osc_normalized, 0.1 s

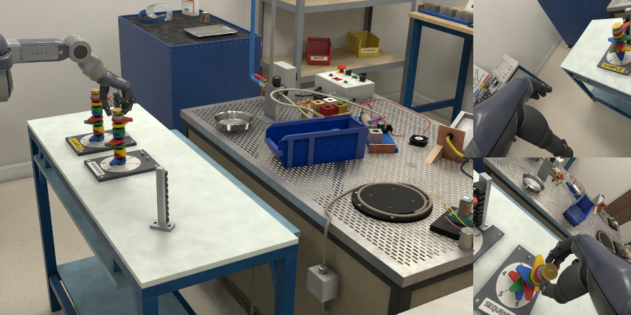R 543 -431 190, 0 1 -100, 51 -86 -1, 30, tips 15 24 124, 24 69 125, 6 69 125, -10 40 66, -21 39 59. L 492 -49 341, 0 0 -100, -100 0 0, 96, tips 15 12 123, 21 -106 124, 4 -106 125, -13 -107 122, -28 -104 102. Base. Camera -1335 -691 886, 91 -5 -41, -5 -100 2

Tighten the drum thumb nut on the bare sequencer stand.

[0.001, -0.002, 0.001, -0.014, -0.002, 0.065, 0.48, 0.000, 0.009, 0.000, -0.006, 0.012, 0.001, 0.000, -0.017, 0.000, 0.000, 0.000, 0.000, 0.000, 0.000, 0.000, 0.000, -0.003, 0.000, 0.000, 0.000, 0.000, -1.00, 0.000, 0.000, 0.000, 0.000, 0.000, 0.000, 0.000, 0.000, 0.000, 0.000, 0.000, 0.000, 0.000, 0.000, 0.000, 0.000, 0.000, 0.000]
